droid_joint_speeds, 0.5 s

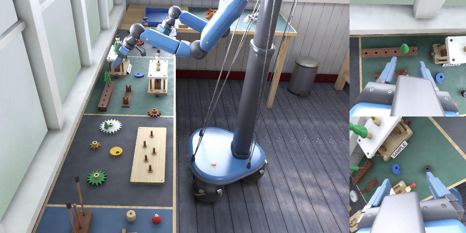R joints -8 -6 123 0 -87 39, 489 -158 995, 50 7 -87, -44 -84 -31, 94. L joints -7 23 86 3 -77 -6, 682 127 1007, 52 -12 -84, -23 -97 0, 56. Torso joints 778. Base. Camera 398 1642 1774, -2 -80 -59, -100 0 3

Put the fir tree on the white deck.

[0.00, 0.00, 0.00, 0.00, 0.00, 0.00, 0.00, 0.01, 0.15, -0.59, -0.04, 0.46, 0.06, 0.40, 0.000, 0.000, 0.000, 0.000]
